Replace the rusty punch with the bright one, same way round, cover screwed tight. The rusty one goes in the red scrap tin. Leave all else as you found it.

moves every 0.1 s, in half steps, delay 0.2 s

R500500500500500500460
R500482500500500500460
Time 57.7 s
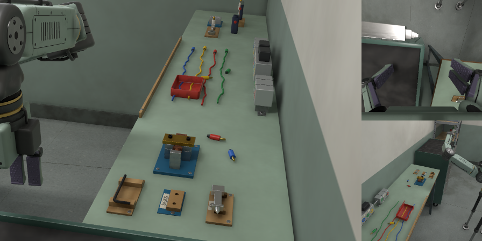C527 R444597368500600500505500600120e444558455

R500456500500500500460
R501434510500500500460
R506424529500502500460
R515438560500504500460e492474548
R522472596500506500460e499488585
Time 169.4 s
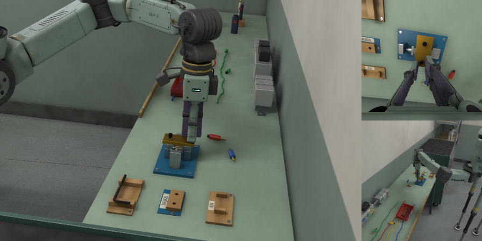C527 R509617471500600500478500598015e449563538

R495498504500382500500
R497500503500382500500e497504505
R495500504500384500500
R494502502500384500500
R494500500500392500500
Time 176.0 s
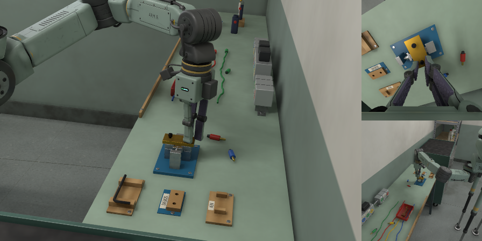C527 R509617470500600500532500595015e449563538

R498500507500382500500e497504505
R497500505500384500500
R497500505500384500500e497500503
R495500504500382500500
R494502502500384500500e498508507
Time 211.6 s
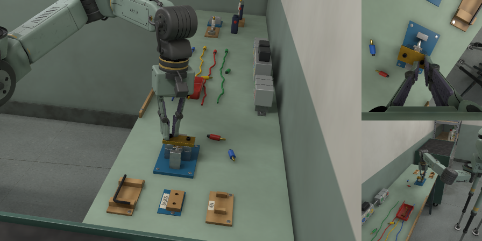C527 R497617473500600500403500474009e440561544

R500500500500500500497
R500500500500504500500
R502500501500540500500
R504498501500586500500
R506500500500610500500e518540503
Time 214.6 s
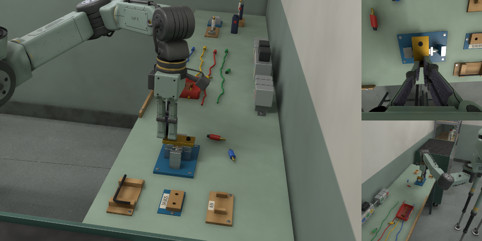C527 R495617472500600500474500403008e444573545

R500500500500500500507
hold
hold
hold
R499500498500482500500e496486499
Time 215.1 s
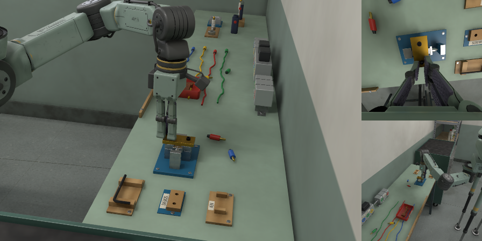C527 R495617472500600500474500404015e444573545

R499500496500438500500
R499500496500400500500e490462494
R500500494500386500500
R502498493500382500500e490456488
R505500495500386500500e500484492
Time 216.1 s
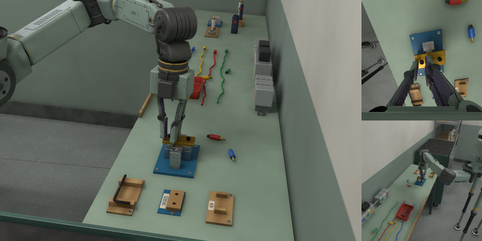C527 R497617470500600500599500489015e443563543

R507500502500384500500e504508501
R505500503500382500500
R505500503500384500500e501508504
R504498505500386500500
R502500506500384500500e495498504
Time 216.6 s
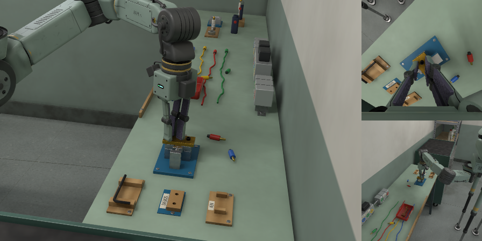C527 R498617471500600500556500583015e443563543

R500500508500384500500e495500504
R500500506500384500500e495504505
R497500505500382500500e497502503
R497500505500386500500e497502503
R495500505500384500500e495500504
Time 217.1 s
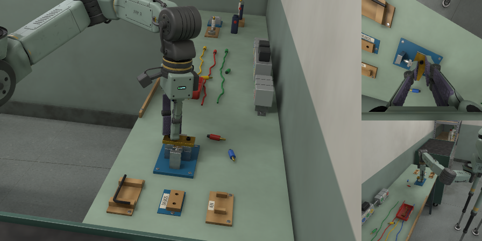C527 R498617473500600500452500588015e442563543

R495500504500384500500e497502503
R494500502500382500500e497502503
R494500502500384500500
R494500500500404500500
R496498499500444500500
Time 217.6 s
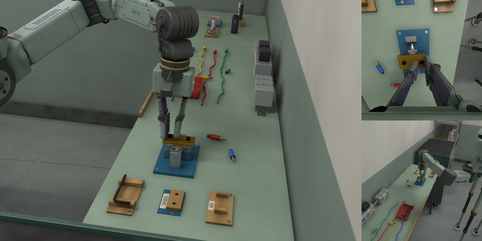C527 R497617474500600500400500499015e441562544

hold
hold
R502500499500500500493
hold
hold
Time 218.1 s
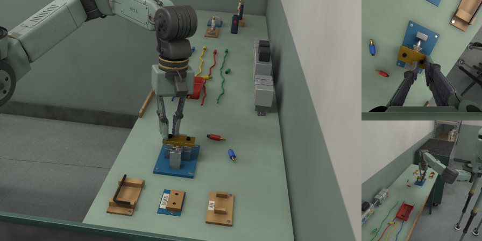C527 R496617474500600500403500474015e440559544

hold
hold
hold
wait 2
R500500500500504500497
R502500501500540500500
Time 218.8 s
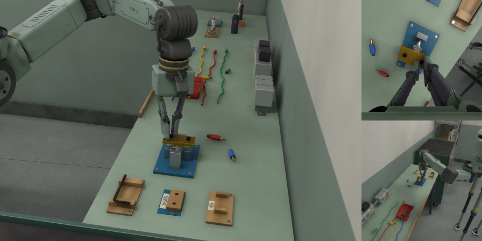C527 R497617473500600500403500474008e440559544

R506500500500586500500e514530505
R506500500500610500500
R508500498500614500500e519540503
R506500498500614500500e517536502
R505500496498618501500
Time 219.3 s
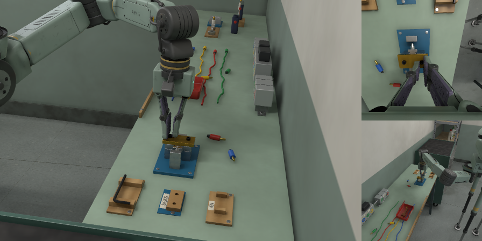C527 R497617473500600500407500536008e443567544

R505502495500618500500e516530498
R503502495499616498500e503500497
R502502493499616498500e503500497
R500502494500616500500e503498497
R500502494500616500500e503500497
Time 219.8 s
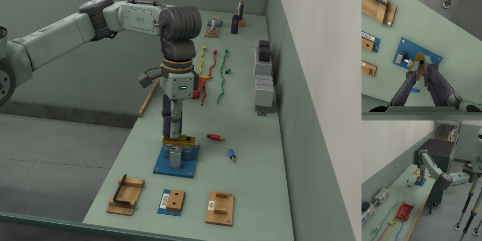C527 R498617472500600500490500599008e446572544

R498502494500616500500e506510498
R497502497500616500500e500500500
R497502497500614500500e500500500
R495502497500618500500e494490502
R496502499500618500500e495496504
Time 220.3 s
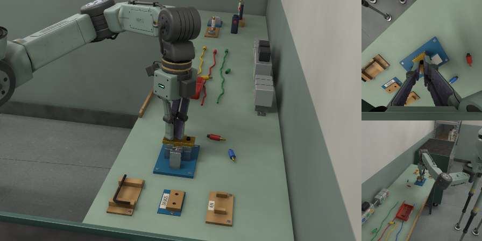C527 R498617471500600500583500556008e447573543

R494502500500618500500e499510504
R494502502500616500500e495502505
R495502504498614501500e495504505
R497502503500614500500e491496507
R497502505500616500500e495500504
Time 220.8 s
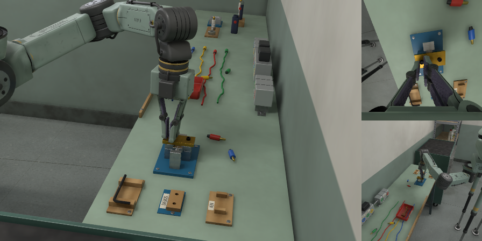C527 R496617471500600500581500442008e446573544

R497502505500616500500e493498504
R500502506500616500500e495500504
R500502506500614500500e501516504
R501502504500578500500
hold
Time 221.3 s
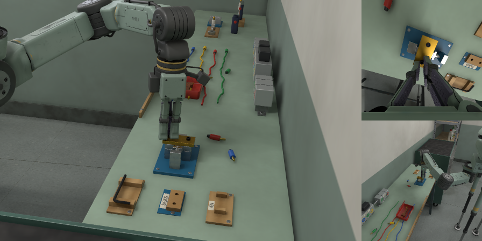C527 R495617472500600500498500400008e445574545

R500502500500506500500
R500502500500500500500
R500502500500500500507
hold
hold
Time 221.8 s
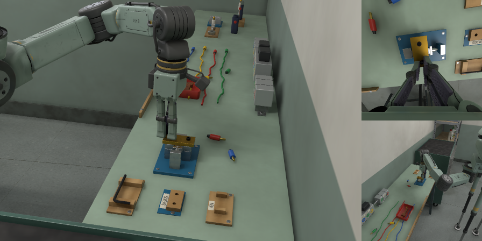C527 R495617472500600500473500404008e446575545

R500500500
R500500500500496500500
R499500498500460500500e496484499
R501500496500414500500e491468498
R500498494500390500500e490460494
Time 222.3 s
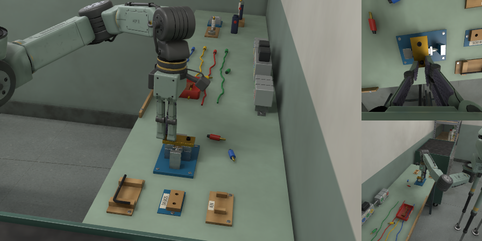C527 R496617472500600500485500401015e445574545

R502498493500384500500e490458492
R503500495500384500500
R503500497500386500500e489458491
R505500496500384500500e496480495
R506498498500384500500
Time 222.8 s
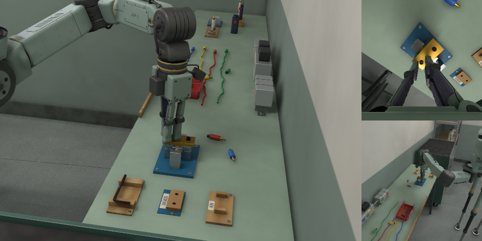C527 R496617471500600500572500431015e443563543

R508500498500382500500e504506501
R506498500500382500500e502500499
R506500500500382500500e504508501
R505500503500384500500
R505500503500384500500e501506502
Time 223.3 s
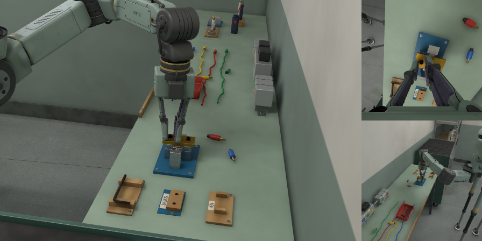C527 R498617471500600500591500543015e443563542

R504500505500384500500
R504500505500382500500e497500503
R502498508500382500500e497498503
R500500506500384500500e497504505
R498502507500384500500e495502504
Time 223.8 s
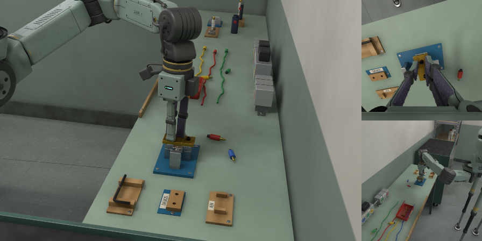C527 R499617472500600500515500599015e443563543

R497500505500382500500e497504503
R497498505500382500500e495500504
R495500504500384500500
R493500504500384500500e495498504
R494500502500384500500
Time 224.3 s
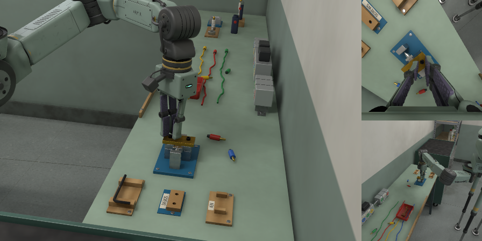C527 R498617473500600500419500559015e441562544

R494500500500384500500
R496500499500420500500
R498500501500468500500
hold
R500500500
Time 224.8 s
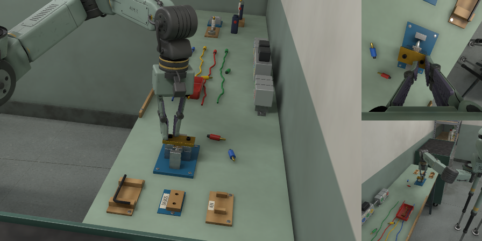C527 R497617473500600500403500475015e439558543

R500498500500500500493
hold
hold
hold
R502500499500504500500
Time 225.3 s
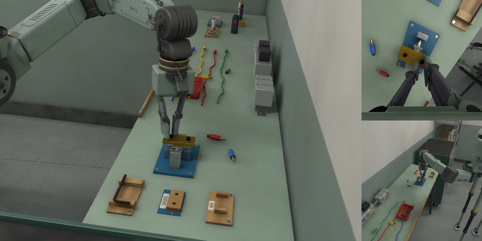C527 R496617474500600500403500474008e439558543

R504500499500538500500e505512503
R506500498500582500497
R506500498498604501500e516540506
R506500498498612501500
R505500496499612498500e518540503
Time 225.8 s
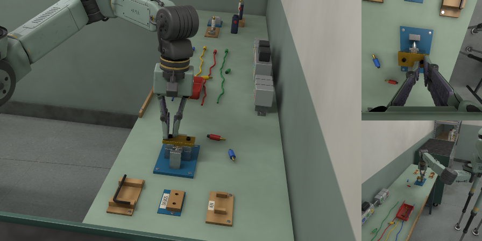C527 R497617474499600500403499524008e442564544

R505500495499610498500
R505500495500612500500e518536499
R502500493500612500500e512518497
R500500494500610500500e503498497
R500500494498612501500e504506499
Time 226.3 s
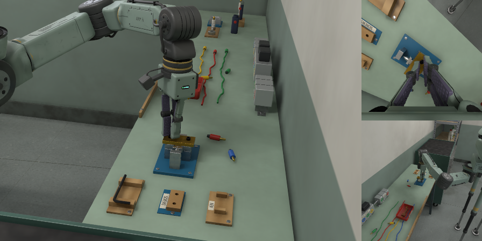C527 R499617472500600500472500596008e446572544

R498500494498612501500e501498498
R496500495500610500500e501496498
R496500495500610500500e504506499
R495500495500612500500e498496501
R495500497500612500500e499502502
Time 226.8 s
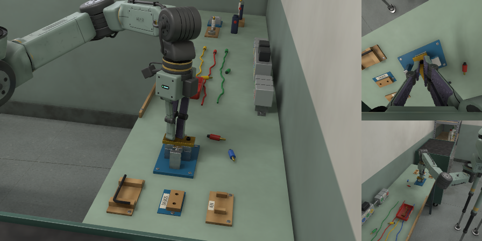C527 R498617471500600500568500573008e447573543

R493500498500612500500e501506502
R494500500500612500500e497500503
R494500502498610501500e497504503
R494500502500610500500e493494504
R495500504500614500500e495498504
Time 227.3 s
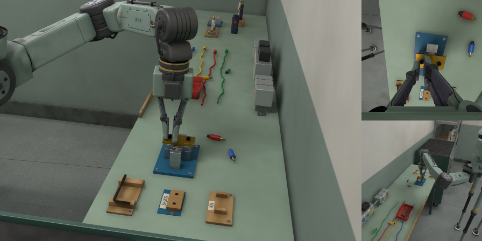C527 R496617470500600500594500467008e447573544

R495500505500612500500e493494504
R497500505500608500500e495498504
R499500504500576500500
R501500502500530500500
R502500501500506500506
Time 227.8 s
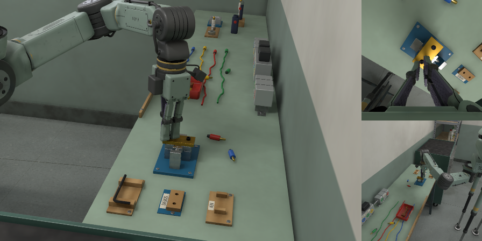C527 R495617471500600500539500408008e445573545

hold
hold
hold
R500500500500500500500
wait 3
R500500500500500500510
R500500500500500500507
hold
hold
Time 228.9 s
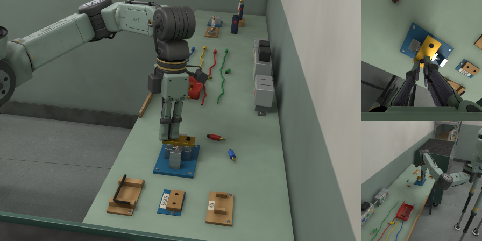C527 R495617471499600499537500407008e445573545

hold
hold
R500498500
R502486499
R502476501
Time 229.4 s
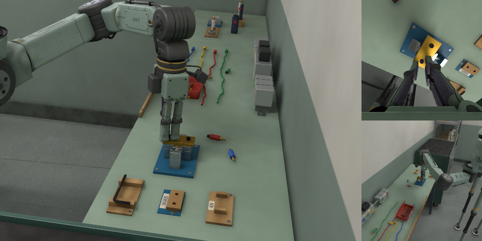C527 R495617471499600499537500407016e445573545

R501472502502500499500
R500476500
R499484498
hold
hold
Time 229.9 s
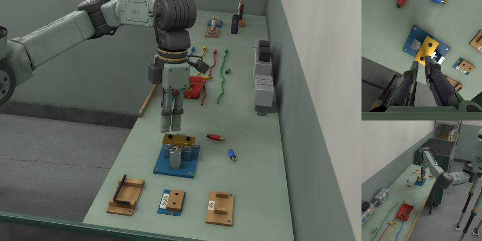C527 R495611471500600500537500407016e446570544

hold
B500500503
B500501511
B499501522
R501500502 B499502533
B499503543
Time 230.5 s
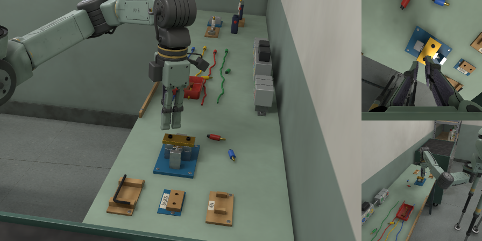C527 R495611479500600500541500409016e443570548

B499503552
B498503559
B498504565
B498504571
B498504574
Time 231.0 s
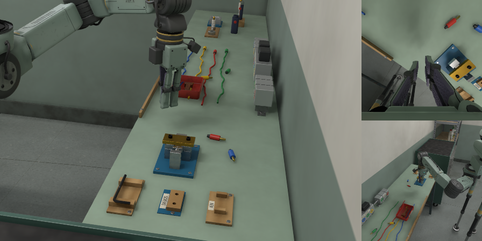C527 R492611511500600500557500418016e426570570

B498504577
B498505576
B498505574
B498504571
B498504568
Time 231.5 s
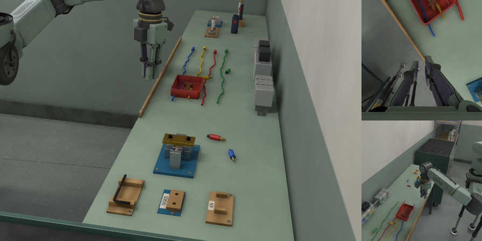C527 R475611556500600500578500437016e396571594

B498503559
B498503552
B499503544
B499502534
B499501524
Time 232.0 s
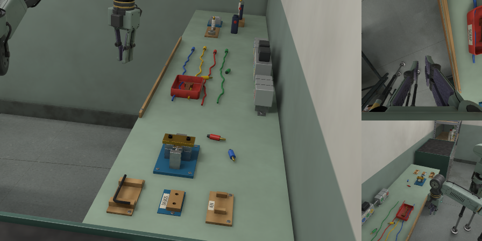C527 R452611588500600500590500457016e368571606

B500501512
hold
hold
hold
hold
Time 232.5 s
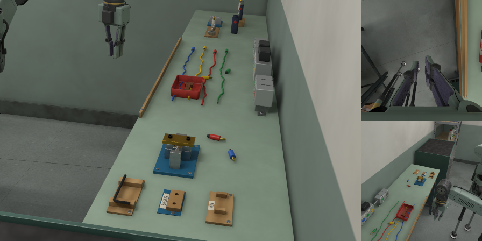C527 R449611592500600500592500460016e362571608

hold
R505500472499514498500
R509500442500530494500
R511500418500542492500e518508503
R513500403499550490500e530510504
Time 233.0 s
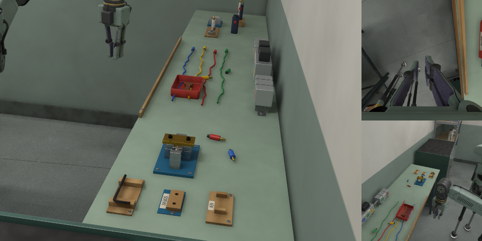C527 R449611586502600500587498450016e364572609

R515500390501558489500e541508505
R515500382503562489500e555506503
R516500377503564489500e565504501
R516502379505562488500e572502499
R518500379505562486500e584494489
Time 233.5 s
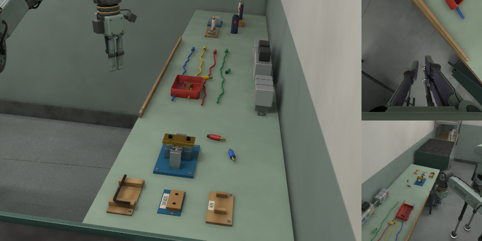C527 R453611553512599499543494410016e376573609

R516500377507562488500
R515500382509562487500
R517500381509562487500e602482465
R516500379511560487500e605472452
R516500379513560486500e606472442
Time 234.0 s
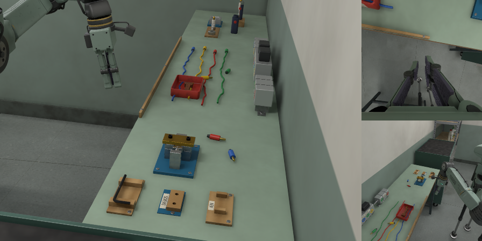C527 R457611520523597497486501401016e402569603

R518500379513562486500e605472429
R518500379515560486500e600470420
R517500381517558485500e602482410
R517498381517560487500e603504401
R517500381519558486500e591500394
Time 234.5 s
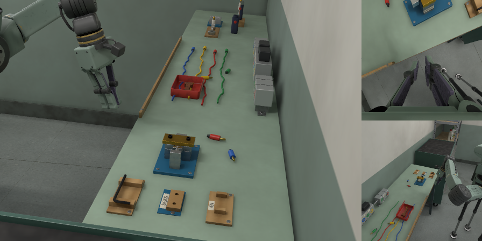C527 R461611490533594496440518422016e431561582

R516500379520558484500e576492386
R517498381520558484500e571512381
R516498379523558485500
R518502385523554485500
R517502389523550485500
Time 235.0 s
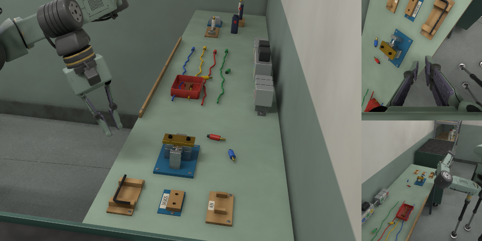C527 R465611457542591494413538470016e452562550

R515508403521546486500
R512520422516536489500
R509538450511524493500
R506552478505510496500e508516477
R505552495499504498500e505514496
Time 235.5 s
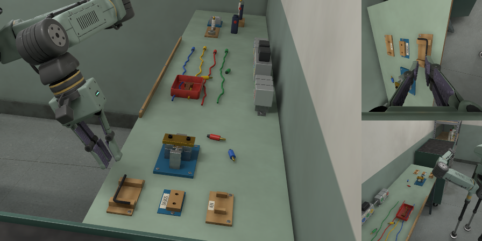C527 R467616433549587494414549511016e456562526

R502540499e505516503
R501524504
hold
hold
R500500500
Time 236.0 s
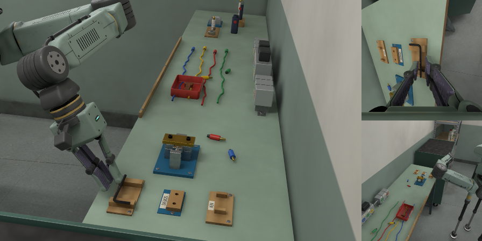C527 R468624433549587492414550513016e458565525

R502502499500500500496
R508510500
R516516498500498500500
R516518498
R510516499
R504508501
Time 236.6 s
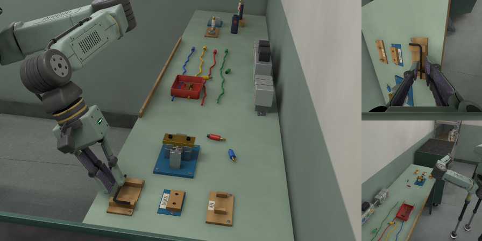C527 R471627433549587493414550512016e458566525

R502502499
hold
hold
hold
hold
R500500500500500500488
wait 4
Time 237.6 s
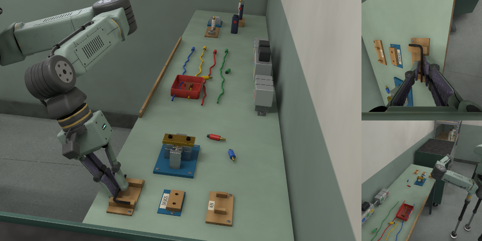C527 R471628433549587493414550512012e458567525

hold
hold
hold
hold
hold
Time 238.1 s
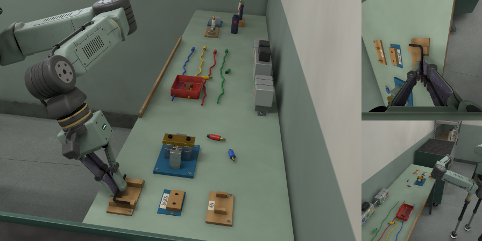C527 R471628433549587493414550512004e458567525

R500488500500498500500
R500466500497496503500
R500442500493490506500
R503424503489484511500
R510418512479468522500e492482525
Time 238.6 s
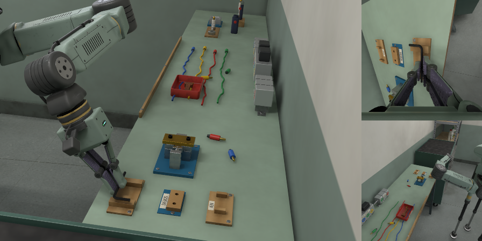C527 R471621432548588492413548507004e458565526

R520422526468444536500e495496541
R526442534463426547500e500518546
R532470541463416554500e503532547
R535490542466412551500e501534549
R535498544471408543500e498532552
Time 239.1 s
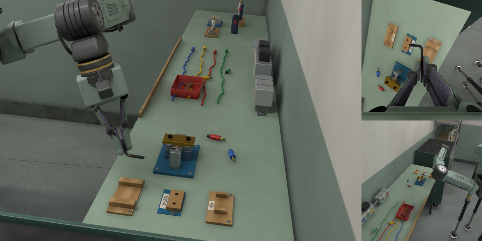C527 R476605438524596486411516457004e457566536

R537498544470406533500e490524563
R539500543466404520500e480518578
R541500545460402505500e469516591
R538500541455404494500e461518598
R538498539446410486500
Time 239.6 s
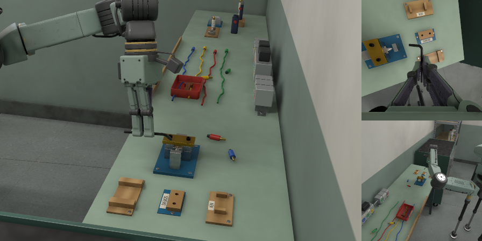C527 R486604450513594468478472407004e453573556

R538500539439414482500
R535506536433426483500
R532516533429436484500
R523522525443454489500
R512526513463474494500
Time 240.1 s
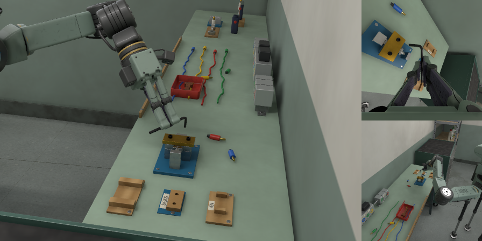C527 R496605460556565449536426444004e442589579

R505522505484490496500
hold
hold
hold
R500504500
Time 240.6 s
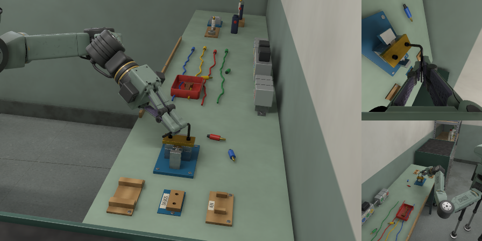C527 R499610463568550446539413470004e439601582

R501508502
R499510502500504500500
R499506504500510500500
R497504505500512500500
R499504504500510500500
